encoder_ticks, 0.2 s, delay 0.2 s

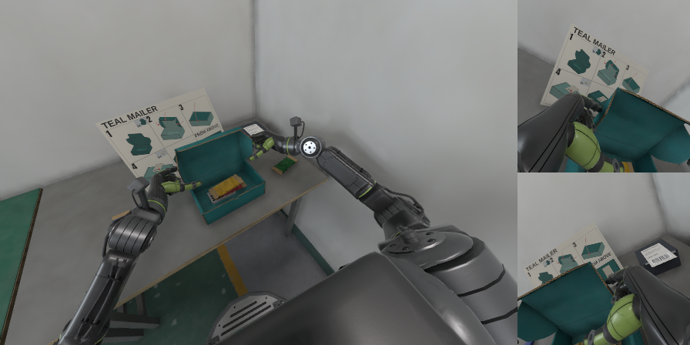R joints 21 48 -17 102 81 -37 47, 548 -202 177, 19 91 -38, 98 -20 0, 62, tips 15 -5 125, 15 102 125, 6 43 75, -10 40 66, -22 40 59. L joints 21 23 -37 123 2 -57 106, 509 19 174, 44 -82 -38, -88 -47 0, 61, tips 15 4 124, 15 -100 125, 6 -44 75, -10 -40 66, -21 -39 59. Torso joints 367. Base. Camera 93 -35 575, 62 -28 -74, -42 -91 0
2287,2596,1852,3214,2974,1624,2588,62,15,-5,125,15,102,125,6,43,75,-10,40,66,-22,40,59,2288,2307,1632,3445,2075,1400,3257,61,15,4,124,15,-100,125,6,-44,75,-10,-40,66,-21,-39,59,367,0,0,2048

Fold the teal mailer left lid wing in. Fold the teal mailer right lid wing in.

2345,2589,1879,3080,3125,1545,2416,62,15,-5,124,15,99,126,6,44,75,-10,40,67,-21,40,59,2292,2418,1688,3440,2215,1474,3226,61,15,5,124,16,-99,126,6,-44,74,-10,-41,66,-21,-39,59,367,0,0,2048
